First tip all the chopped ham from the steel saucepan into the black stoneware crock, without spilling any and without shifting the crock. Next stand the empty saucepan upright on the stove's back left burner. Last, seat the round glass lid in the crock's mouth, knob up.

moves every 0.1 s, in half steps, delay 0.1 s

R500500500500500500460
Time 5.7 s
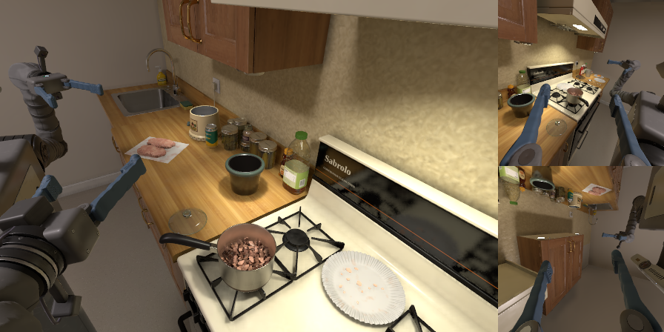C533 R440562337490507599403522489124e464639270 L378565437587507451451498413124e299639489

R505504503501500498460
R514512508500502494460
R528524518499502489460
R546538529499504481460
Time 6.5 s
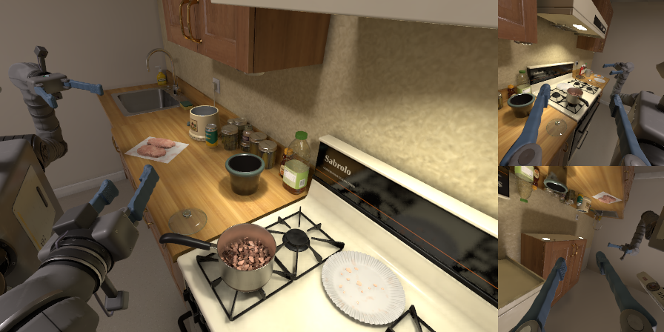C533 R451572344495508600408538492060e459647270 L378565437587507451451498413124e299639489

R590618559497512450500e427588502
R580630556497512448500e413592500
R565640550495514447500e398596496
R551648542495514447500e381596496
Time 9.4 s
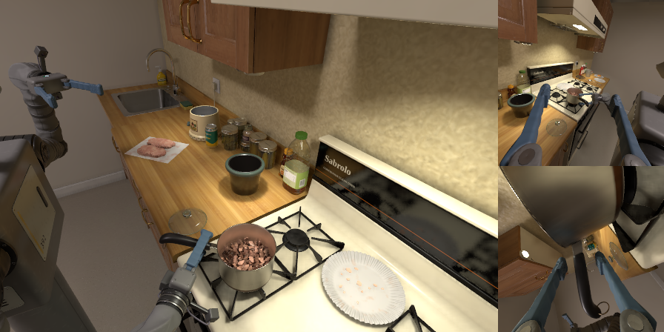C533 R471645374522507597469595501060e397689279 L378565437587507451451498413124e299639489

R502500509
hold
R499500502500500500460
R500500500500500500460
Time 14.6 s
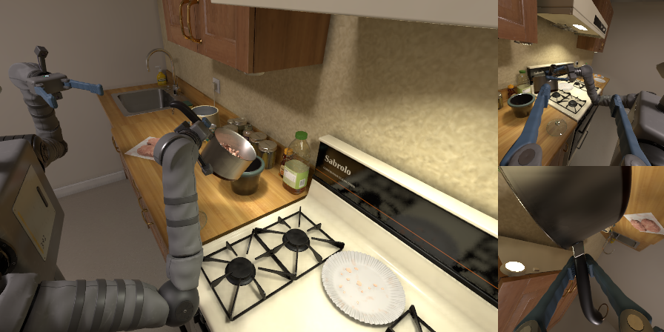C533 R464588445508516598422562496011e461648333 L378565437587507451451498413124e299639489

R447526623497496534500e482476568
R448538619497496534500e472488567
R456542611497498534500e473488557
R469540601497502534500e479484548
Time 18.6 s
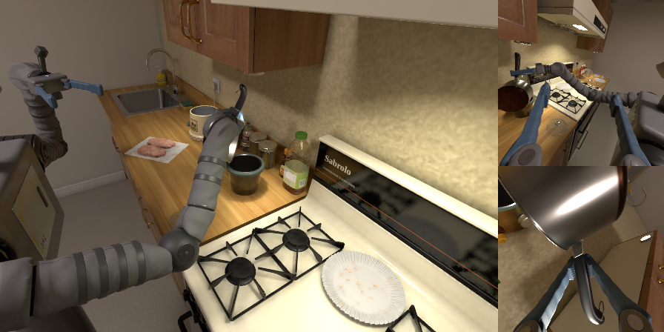C533 R489594483513519597412457520011e459629354 L378565437587507451451498413124e299639489

R516498494503500513500
R516498496503500513500
R516500496503500513500
R516500496503500513500
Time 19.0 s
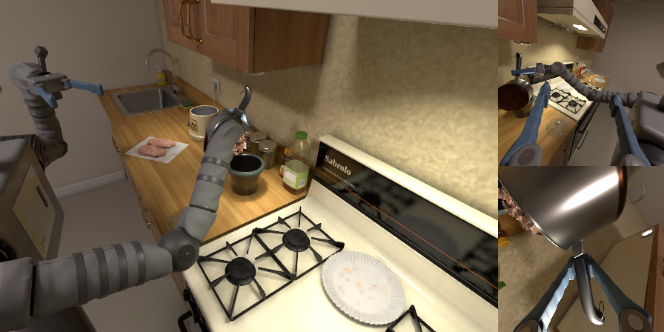C533 R492594482512518598415452519011e460629354 L378565437587507451451498413124e299639489

R516502496503500511500
R516502496503500511500
R516502496503500513500
R516502496503500513500
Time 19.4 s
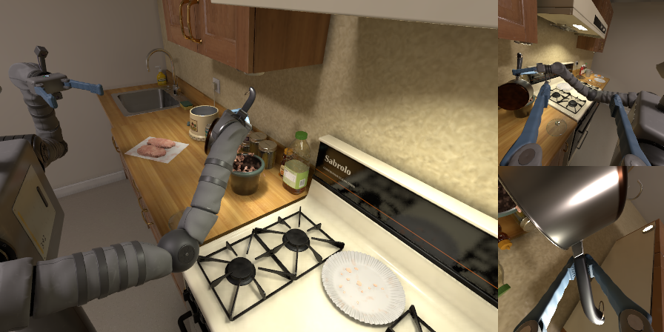C533 R494595482511517598417447518011e459629354 L378565437587507451451498413124e299639489

R518504494502500515500
R520504493502500515500
R529504493503500519500
R536506491504500524500
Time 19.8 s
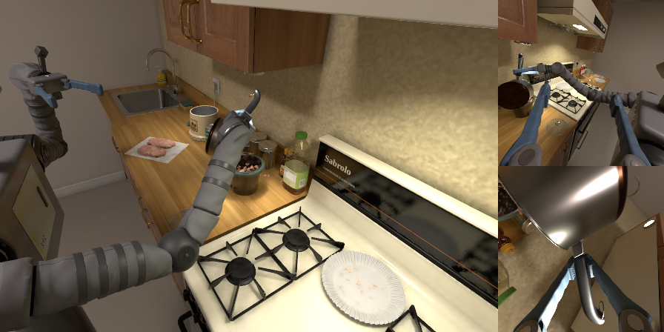C533 R498596481509517598421441518011e460629354 L378565437587507451451498413124e299639489

R542508490507500529500
R546512489508502533500
R549514488508502533500
R549516488506502533500
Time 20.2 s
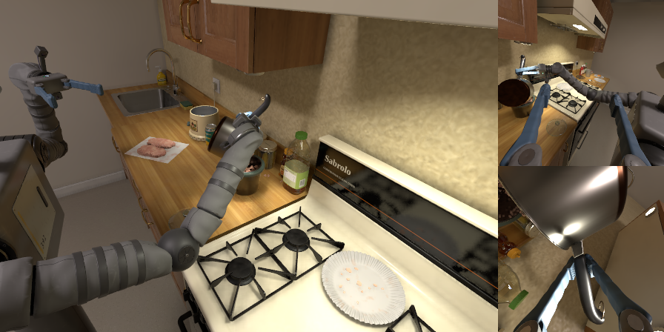C533 R505598479507514599431429515011e460629354 L378565437587507451451498413124e299639489

R544518489506500531500
R539518492505500528500
R533518492506500524500
R526516494505502522500
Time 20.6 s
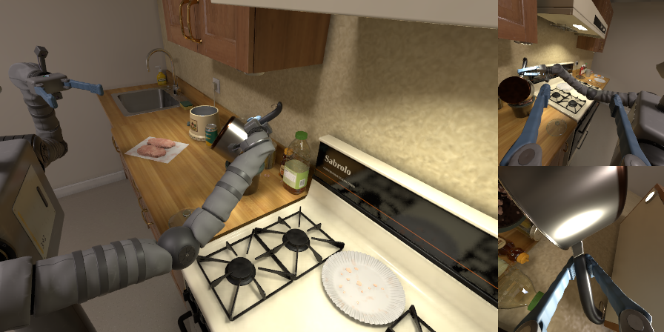C533 R512601478505512599442420513011e460627354 L378565437587507451451498413124e299639489

R524516494505502520500
R522518493503500519500
R522518493503500519500
R522516493503500519500
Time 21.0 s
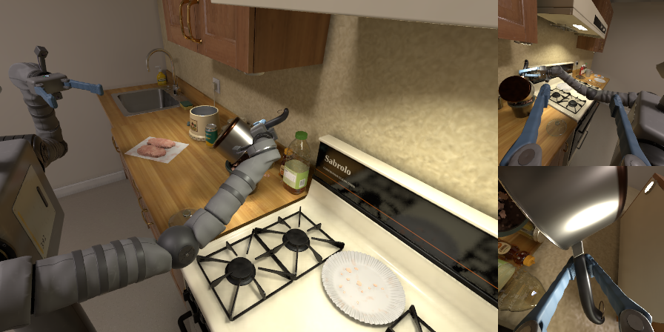C533 R515604477504511599449415512011e460627355 L378565437587507451451498413124e299639489

R522516495505500520500
R522516495505500520500
R522516495505500520500
R520518495503500519500
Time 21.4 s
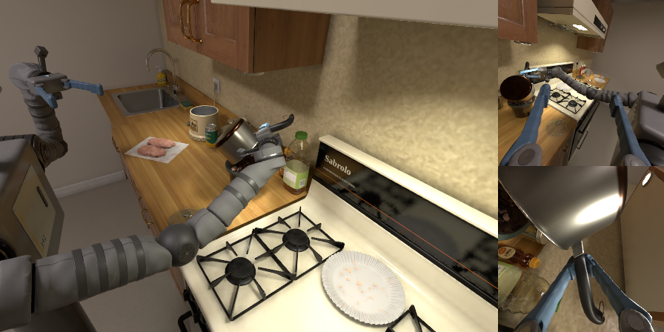C533 R519607476503509600457410509011e460626355 L378565437587507451451498413124e299639489

R520518495503500519500
R520518495503502519500
R516514496504502518500
R511510497
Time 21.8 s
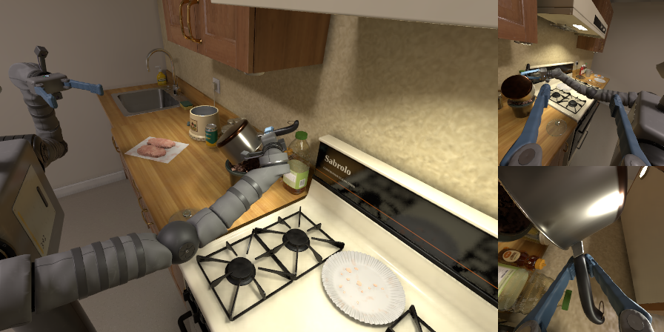C533 R522610476503507600464407508011e460624356 L378565437587507451451498413124e299639489

R507504498502500509500
hold
hold
hold
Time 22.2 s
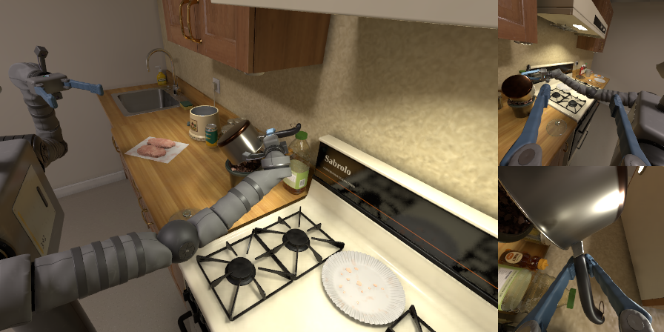C533 R523611475503507600468406507011e460624356 L378565437587507451451498413124e299639489

R500498500
hold
hold
hold
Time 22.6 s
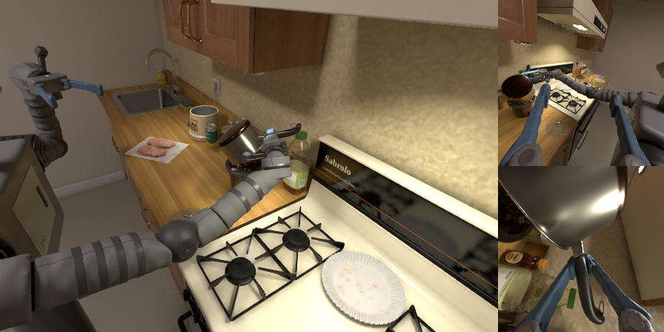C533 R523611475503507600468406507011e460624356 L378565437587507451451498413124e299639489

hold
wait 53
R500494500
R500488500500500500500
R498478501499500498500
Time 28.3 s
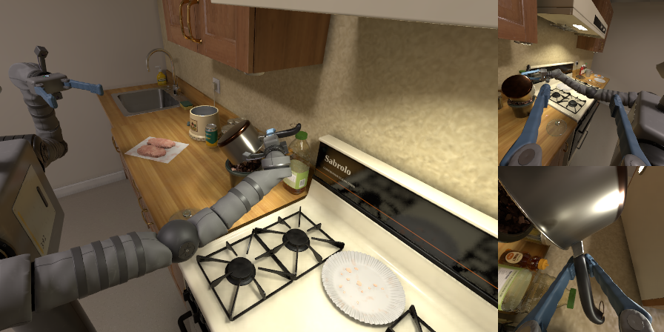C533 R523611475503507600468406507011e460624356 L378565437587507451451498413124e299639489

R491468502498500491500
R478458505496500484500
R465452507494500476500
R450450510492500467500
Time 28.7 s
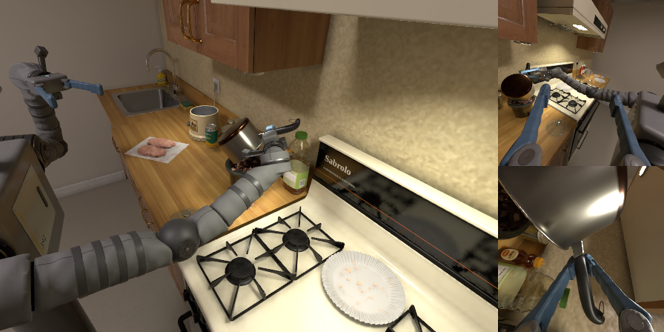C533 R521606476503508600461408509011e460623355 L378565437587507451451498413124e299639489

R439450513492498461500
R428450514492498459500e497518495
R423452517492498459500e496514499
R419456518490498458500e496512499
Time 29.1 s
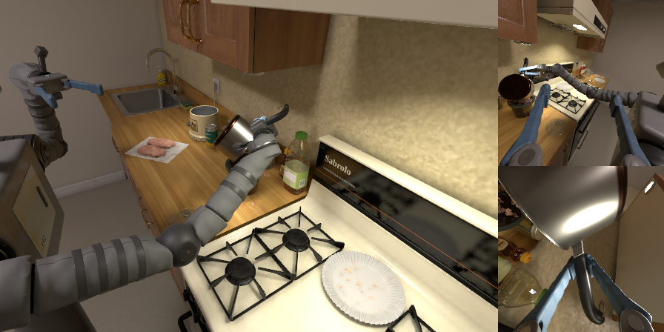C533 R512599478506513599441420514011e460626354 L378565437587507451451498413124e299639489

R417462517490498458500
R415466517491498456500
R414472519491498456500
R412478518491500456500
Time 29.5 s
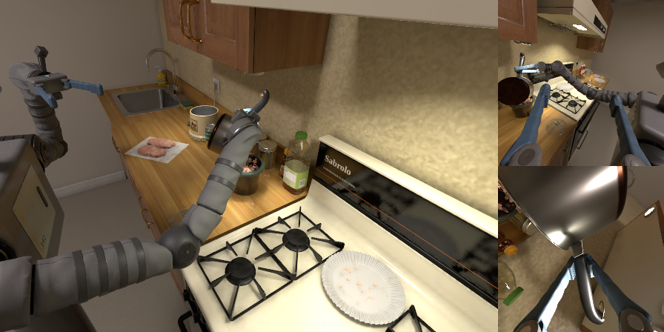C533 R501594480509516598425436517011e460627354 L378565437587507451451498413124e299639489

R412484518490500458500
R417488517492498461500
R426492516493498465500
R441496511493498471500
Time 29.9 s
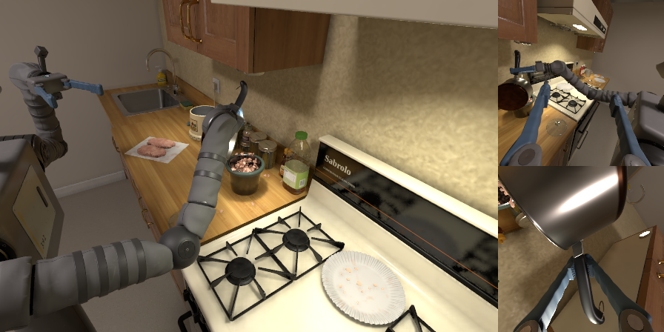C533 R487591483513519597412458520011e460627354 L378565437587507451451498413124e299639489

R456498509495498480500
R472498505497498487500
R482498504498498493500
hold
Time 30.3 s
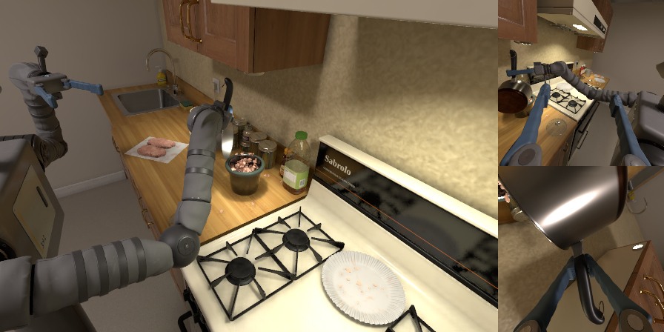C533 R479591485515520597406471521011e460626354 L378565437587507451451498413124e299639489

hold
R498498499500500500500
hold
R500498500500502500500
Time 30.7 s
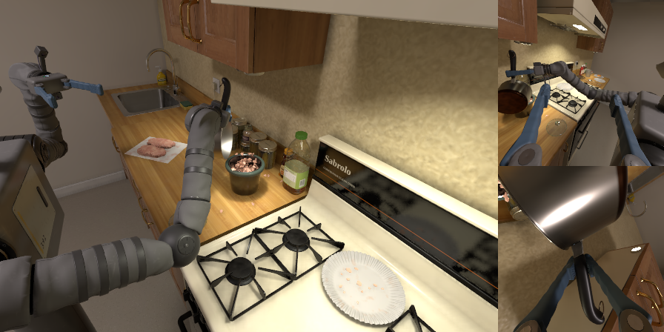C533 R478591485515520597406473520011e460626354 L378565437587507451451498413124e299639489

hold
hold
hold
hold
hold
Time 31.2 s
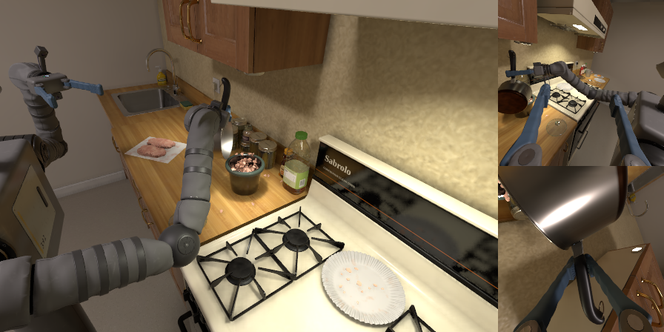C533 R478591485516520597406474521011e460626355 L378565437587507451451498413124e299639489

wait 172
R488498497499496496500
R476498496498494491500
R456500495497486481500
R438500492496482474500
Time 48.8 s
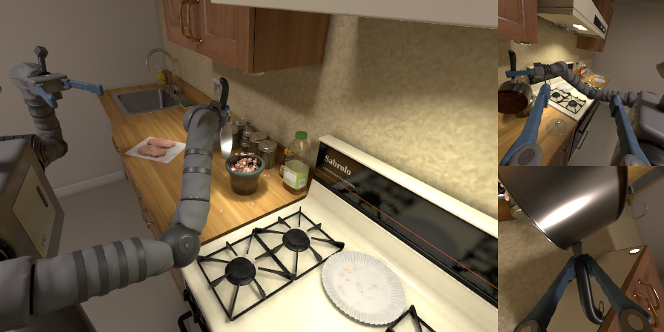C533 R476591485515520597405477520011e460626354 L378565437587507451451498413124e299639489

R427504485496476468500
R428504477497476466500
R447504480496480474500e511504480 Le519504507
R470502488498488485500 Le538506514
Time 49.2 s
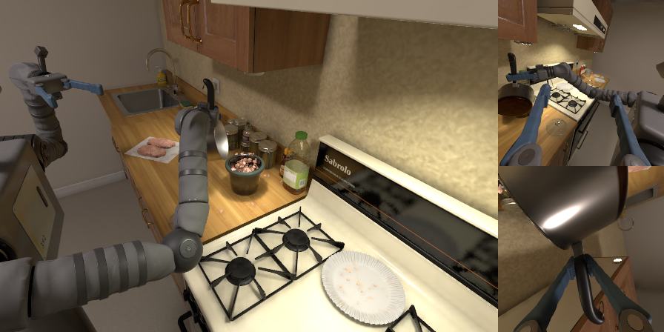C533 R464591482507520598400496508011e463626350 L378565437587507451451498413124e299639489

Le555508521
Le562506523
Le567504522
Le569502522
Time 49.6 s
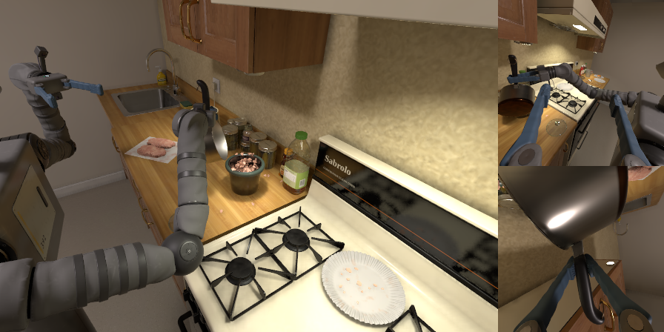C533 R463592482505521598400499505011e463627350 L378565437587507451451498413124e306640491

R500498500500500500500 Le569500520
Le572498519
Le574496517
Le576494518
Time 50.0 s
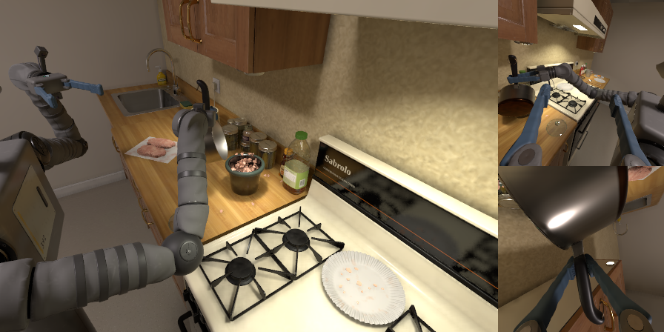C533 R463592482505521598400499505011e463627350 L378566437587507451451498413124e316640495

Le578492516
Le579488515
Le581486513
Le582482511
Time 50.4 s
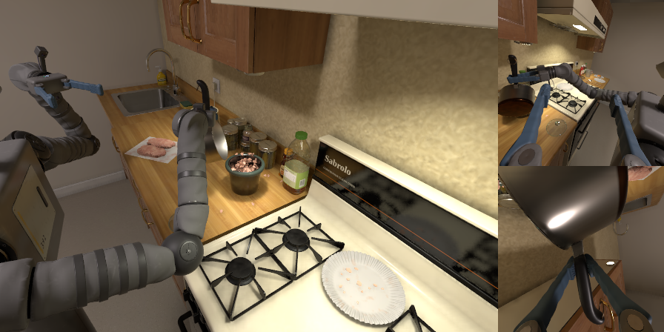C533 R463592482505521598400499505011e463627350 L378566437587507451451498413124e329639497

R500496494499498496500 L504500501500500500460e577482508
R501490473500494484500 L517504507501498504460e553488504
R507482450499490471500 L536510514500494506460
R524474426498488460500 L565518527501490513500
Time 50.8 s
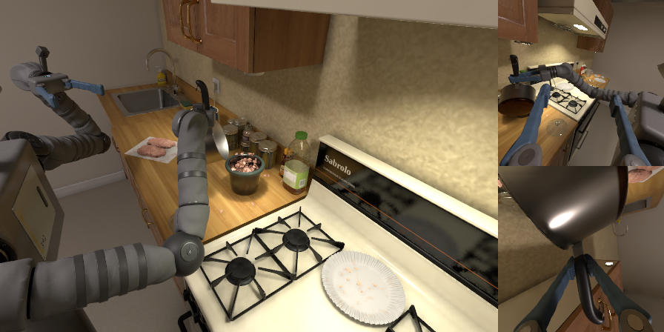C533 R463591480504521598400504504011e464626349 L380566438587507451451498413123e340637498

R540472411500490454500 L593526539500484516460
R553476400500490452500 L613534548500480523460
R559486395501492451500 L625540551500478525460e466494503
R563496393501492451500 L630546555499476527460e467480508
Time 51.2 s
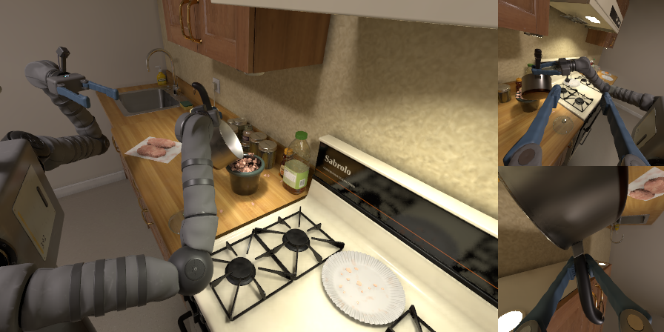C533 R469588466504520598404528498010e470623336 L394570444589516458458493409084e339638498

R568510392501492449500 L632550555499474529460e470468513
R570526390503492451500 L632556555501472529467e473454518
R570538390503492451500 L630560555500470531500e480440522
R570554392502492453500 L628564554502470532500e492432523
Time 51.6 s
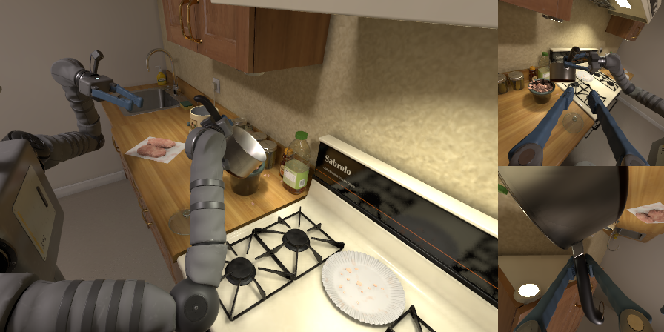C533 R480590449505517598415553495010e475624318 L415577452590530469472487405030e334634500

R569564394502492453500 L626570554502468533500e511428521
R568576398503492455500 L623574553501466535500e535432517
R567584402503494457500 L619580552501466535500e560440514
R566590408502494459500 L613582550501464537500e581452507
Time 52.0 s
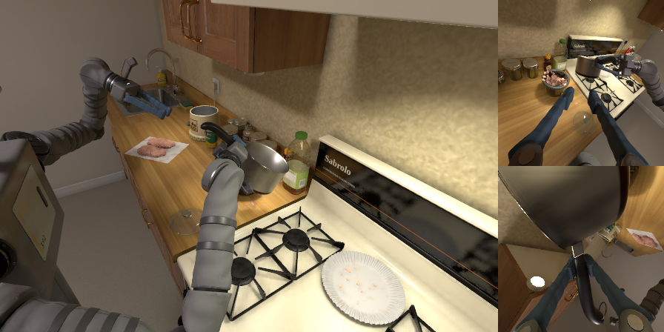C533 R491600433505514599431572493010e474630298 L435588460587547484490484402030e335624503

R565596412502494459500 L610586547501464537500
R564600415504494462500 L605588542501464537500
R563600419503496464500 L599590539501464537500
R557600424503496466500 L592592535500466539500
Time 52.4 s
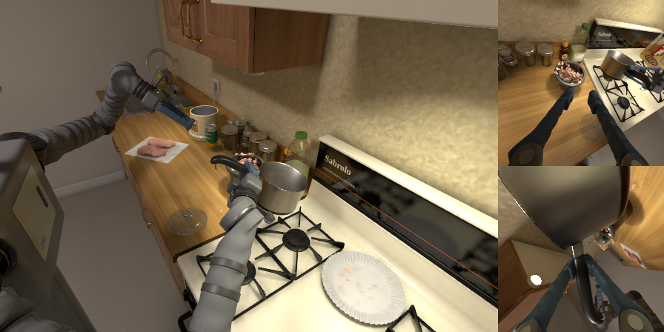C533 R502618418503510599449586493010e467640282 L454604468575566500514484402030e353616503

R554596429502496468500 L586594533500466539500e596462482
R550592437504496470500 L583596530502466540500e588448480
R546584444503498474500 L579596529502464540500e582434478
R536568456504498478500 L577594531502464538500e581426474
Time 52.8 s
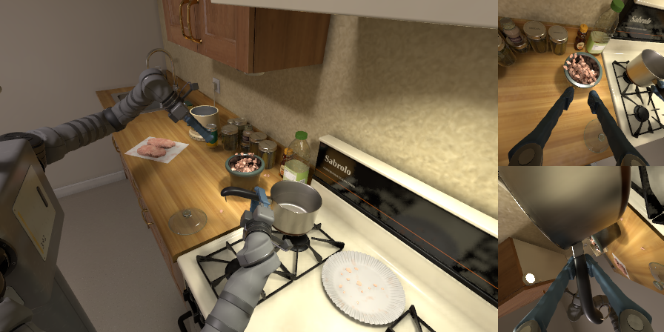C533 R510633407502507600463593494010e461649277 L467619473558581512534489407030e367609500

R527550468502500484500 L574592532501466537500e585434467
R515528481501500488500 L574584534499470535500e587442459
R506512491 L577570537498474532500e592456450
L584552543495480526500e593468444
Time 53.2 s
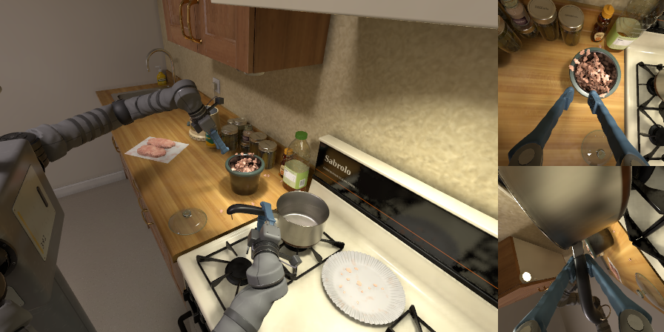C533 R514639403503506600468595495010e458652277 L478631477540590519549497413030e377601496

L587536548492486521500
L590526551492492516500
L587518548492494514500
L574512540493496511500
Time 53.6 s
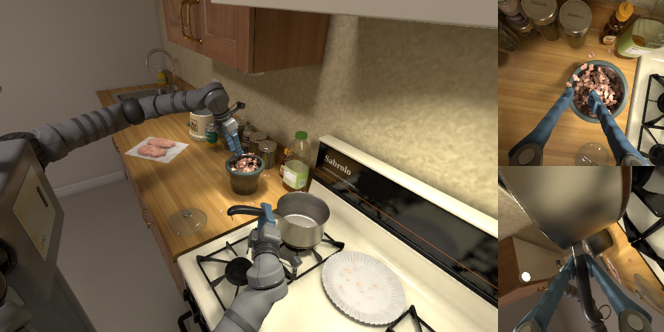C533 R514639403503506600469595495010e458653276 L491638485527595518556500417030e392596487

L558508532
L538504520498498501500
L524502512
hold
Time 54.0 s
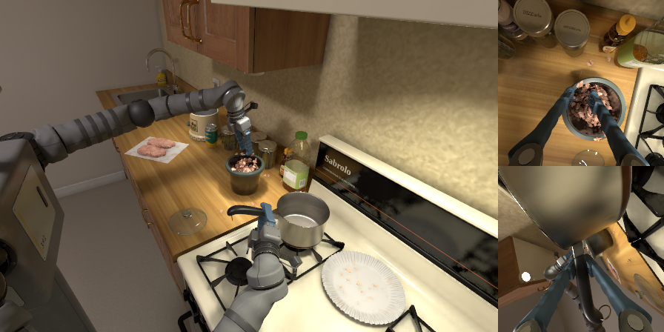C533 R514639403503506600469595495010e458653276 L501639490522596516557500418030e404594475

R498498499502500494500
hold
hold
hold
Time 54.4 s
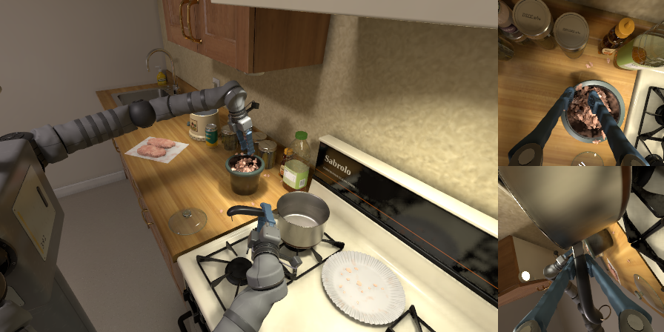C533 R514639403503506600470595495010e458653276 L501639490523596516557500418030e405594475

hold
hold
hold
hold
hold
R500498500499500496500
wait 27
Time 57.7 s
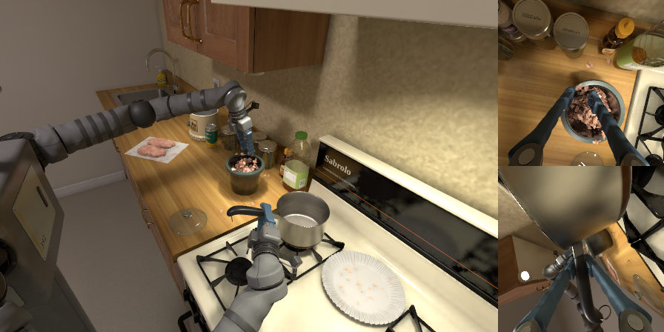C533 R514639403503506600470595495010e458653276 L501639490523596516557500418030e405594475

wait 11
L499500502500496500496
L501500502500490500500
L501500504498478499500
L503498505498468499500
L502498507498460499500
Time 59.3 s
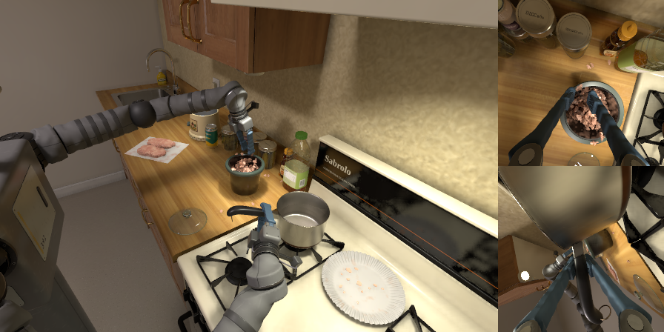C533 R514639403503506600470595495010e458653276 L501639490522596517563499422026e405594474

L502498507499456498500e516486477
L504500507499454498500
R500496500 L504500509499452498500
L502500509499454498500
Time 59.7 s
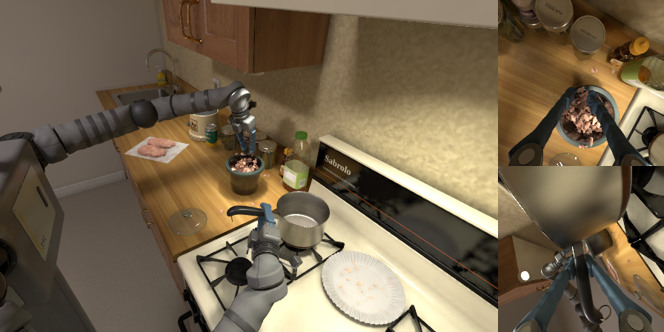C533 R514639403503506600470595495010e458653276 L502639492518596521579498439026e408592471

L502500507499456498500
L502502507501462498500e520488470
L501506504500470500500
L501508504500480500500
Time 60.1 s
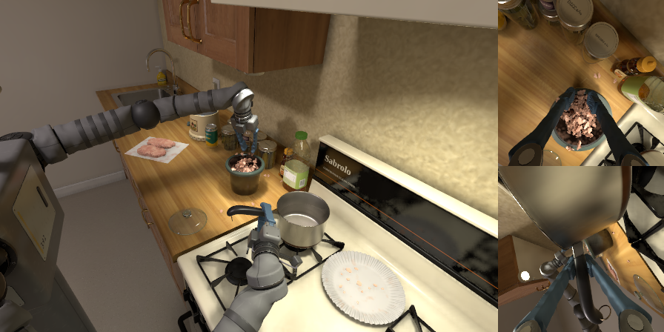C533 R514639403503506600470595495010e458653276 L502639493514596524591497459026e411591466

L499510502
L499510502
L500510500
hold
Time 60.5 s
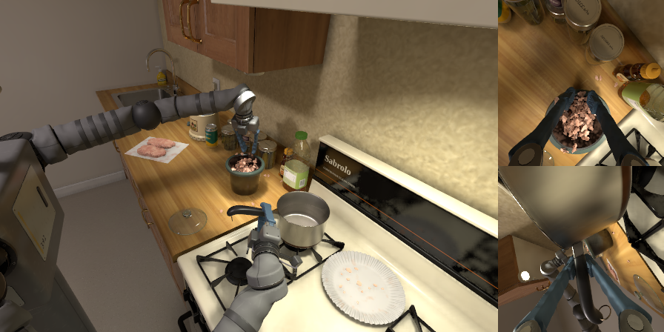C533 R514639403503506600470595495010e458653276 L502641493512596524594497465026e413590464

hold
hold
hold
hold
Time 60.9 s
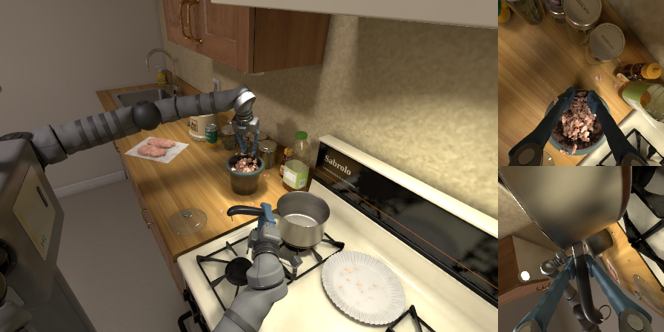C533 R514639403503506600470595495010e458653276 L503641493513596524594497465026e413591464

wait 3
L500502500
L502504499
L503508497
L503512497
L503512497
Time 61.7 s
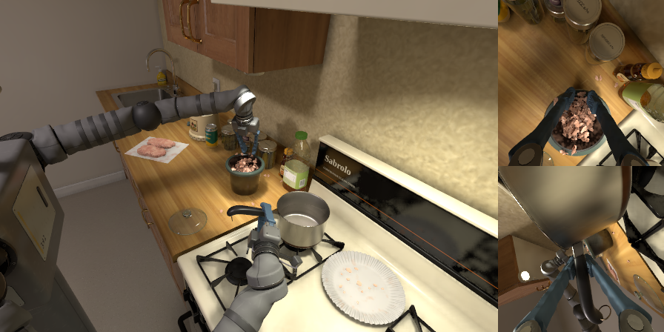C533 R514639403503506600470595495010e458653276 L503642493513596524594497465026e413591463

L502512499
hold
L500508500
hold
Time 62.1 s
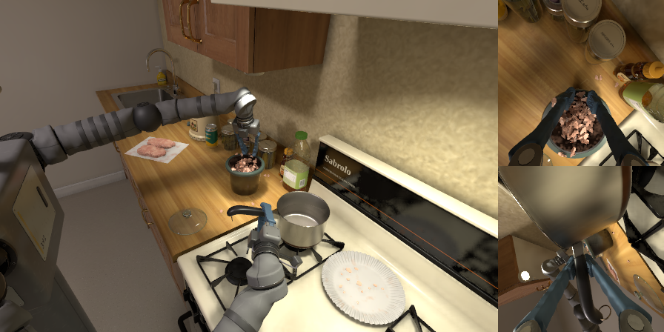C533 R514639403503506600470595495010e458653276 L503644492512596524594497465026e413592463

hold
hold
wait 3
L500506500500500500482
hold
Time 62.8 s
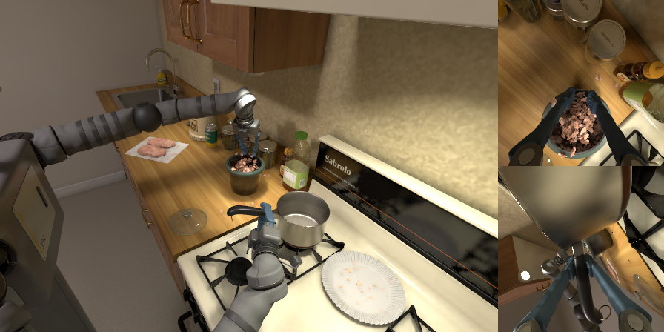C533 R514639403503506600470595495010e458653276 L503644492512596525594497465026e413592463

hold
hold
hold
L500498500
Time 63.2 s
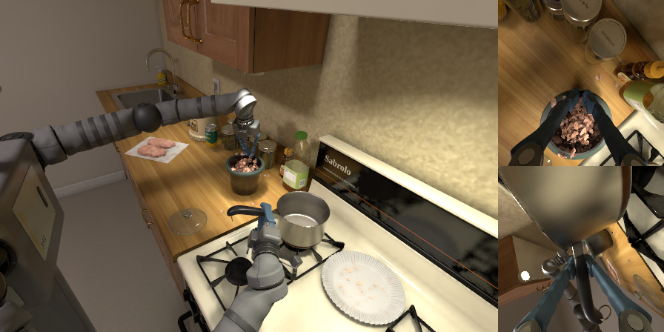C533 R514639403503506600470595495010e458653276 L503644492512596524594497465006e413592463

L498494499
L496488493
L492486483
L489488470
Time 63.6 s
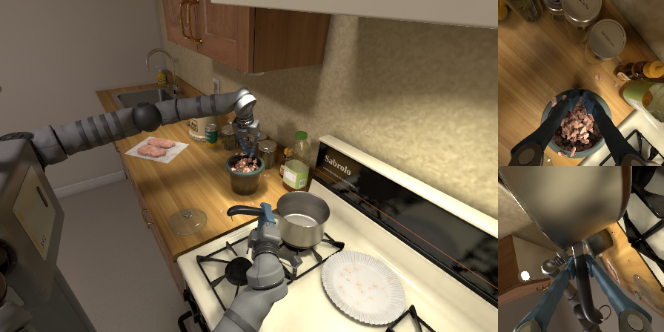C533 R514639403503506600470595495010e458653276 L503643492512596525594497465006e413592464

L485494457
L481498454
L482500458500500500520
L487500470
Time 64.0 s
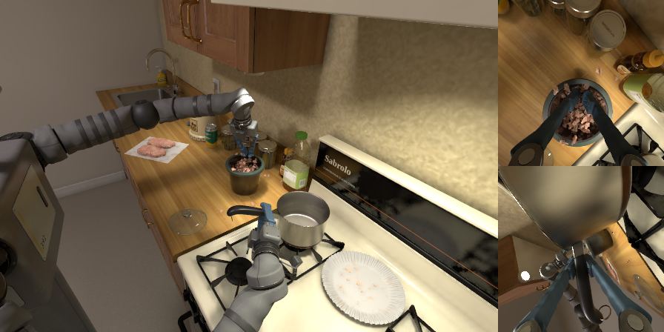C533 R514639403503506600470595495010e458653276 L500642485513596525594497465006e409592469

hold
hold
hold
hold
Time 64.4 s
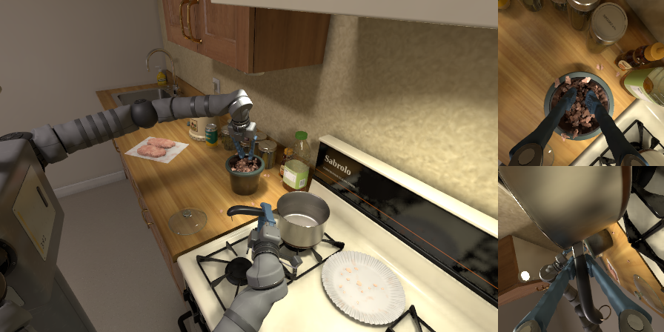C533 R514639403503506600470595495010e458653276 L500642483513596525594497465026e409592470

hold
L498498499
L500494500
L500488500
